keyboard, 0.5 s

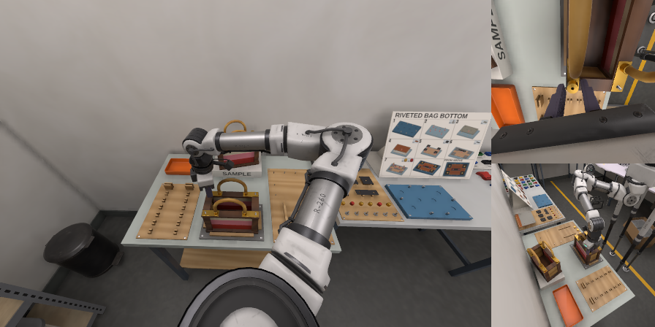R -136 519 388, 0 100 0, 24 0 -97, 28. Base. Camera 666, 0 70 72, 100 0 0

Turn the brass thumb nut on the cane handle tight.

> q57 x3
